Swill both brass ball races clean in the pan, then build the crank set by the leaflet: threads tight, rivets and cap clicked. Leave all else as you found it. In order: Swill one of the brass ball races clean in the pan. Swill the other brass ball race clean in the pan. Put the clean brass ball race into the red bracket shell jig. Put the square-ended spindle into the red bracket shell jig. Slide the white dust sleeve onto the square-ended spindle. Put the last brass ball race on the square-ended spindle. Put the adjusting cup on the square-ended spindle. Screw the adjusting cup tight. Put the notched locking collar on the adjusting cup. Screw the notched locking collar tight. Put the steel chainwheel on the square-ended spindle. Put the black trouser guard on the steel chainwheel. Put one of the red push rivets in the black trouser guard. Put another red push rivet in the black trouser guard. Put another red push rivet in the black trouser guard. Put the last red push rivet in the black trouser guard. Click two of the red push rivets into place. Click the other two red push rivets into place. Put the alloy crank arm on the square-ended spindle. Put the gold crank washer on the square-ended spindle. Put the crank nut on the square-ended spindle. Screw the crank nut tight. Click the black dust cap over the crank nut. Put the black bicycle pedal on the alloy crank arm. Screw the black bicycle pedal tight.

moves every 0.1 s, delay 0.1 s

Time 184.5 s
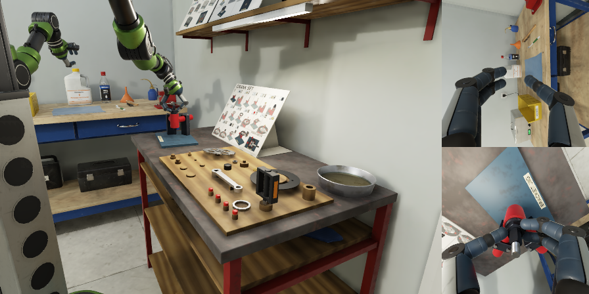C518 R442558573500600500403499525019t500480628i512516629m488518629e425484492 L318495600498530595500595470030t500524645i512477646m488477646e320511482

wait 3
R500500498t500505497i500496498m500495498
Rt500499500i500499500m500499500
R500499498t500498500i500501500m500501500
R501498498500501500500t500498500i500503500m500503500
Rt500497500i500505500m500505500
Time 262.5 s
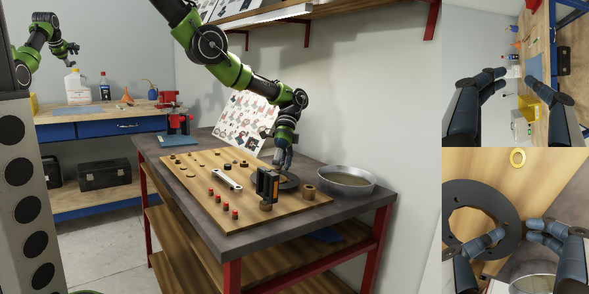C518 R546586453497600495550506587027t500477629i512521631m488521631e485489445 L318495600498530595500595470030t500524645i512477646m488477646e320511482

Rt500505500i500494500m500495500
Rt500505500i500494500m500495500
Rt500500499i500499499m500495499
Rt500504498i500497498m500498499
Rt500508495i500495497m500495497
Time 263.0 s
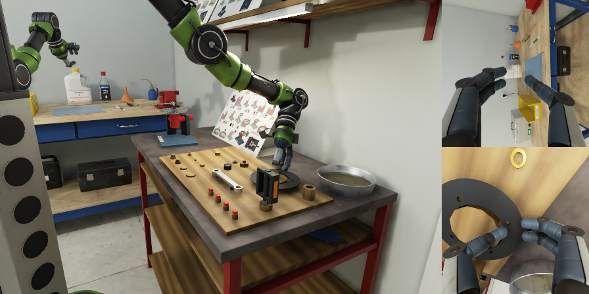C518 R546586453497600496550505586020t500479630i512517631m488516631e485489445 L318495600498530595500595470030t500524645i512477646m488477646e320511482

Rt500512493i500492496m500493496
Rt500513493i500491496m500492496
hold
hold
R499495499
R499490499
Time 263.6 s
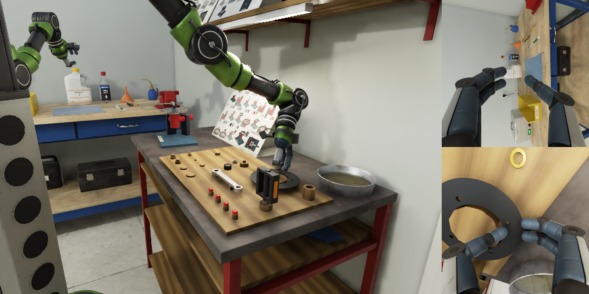C518 R546586453497600496550505587020t500479630i512517631m488517631e485489445 L318495600498530595500595470030t500524645i512477646m488477646e320511482

R498486501500498499500
R495483503500495499500
R489482508500489500500
R484481512500484500500
R479481516500479500500
